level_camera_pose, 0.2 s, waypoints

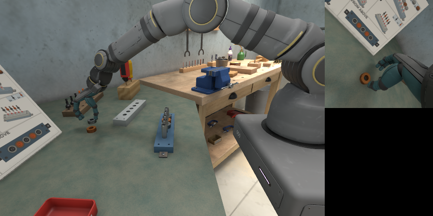R -278 249 528, 1 100 0, -99 1 16, 44, tips 13 11 105, 20 67 106, 5 68 106. Base. Camera 1167, -2 39 92, 100 4 0
R431562382501600500401501516044t500500500i500500500m500500500 B500500500

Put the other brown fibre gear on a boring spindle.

R431562382500600500401500516044t500501500
